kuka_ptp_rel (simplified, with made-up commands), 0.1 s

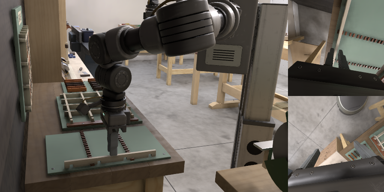R joints -24 136 26 128 -58 28 156, 400 -382 264, 0 0 -100, 0 100 0, 110. L joints 101 83 -118 122 -74 -8 -22, 331 506 40, 0 0 -100, 51 -86 0, 15. Torso joints 793. Camera 101 1230 437, 19 -93 -30, -98 -21 4

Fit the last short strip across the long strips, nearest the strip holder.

R: PTP_REL {A1 0.05, A2 0.01, A3 0.02, A4 0.07, A5 -0.01, A6 0.01, A7 0.06}
L: PTP_REL {A1 -1.17, A2 -0.28, A3 -0.45, A4 -0.41, A5 1.44, A6 -0.78, A7 -0.33}
